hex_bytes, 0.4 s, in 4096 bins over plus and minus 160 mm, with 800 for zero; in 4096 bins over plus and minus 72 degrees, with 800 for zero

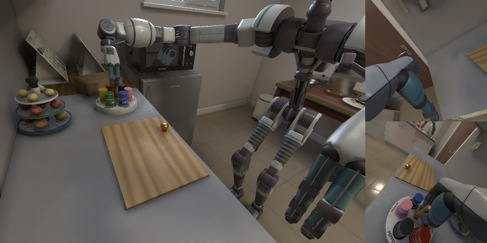R -316 349 897, -1 100 -1, 30 -1 -95, 25, tips 22 35 153, 30 81 154, 6 80 154. L 247 232 186, 0 100 0, 79 0 62, 119, tips 22 14 152, 30 -130 154, 6 -130 154. Base. Camera 1311, 5 53 85, 100 -10 0

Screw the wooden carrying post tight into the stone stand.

8097FD7FB7FC7FE72FDB88018188048007C18008007AB800800800800800800800000800800800800800800800800800800800800
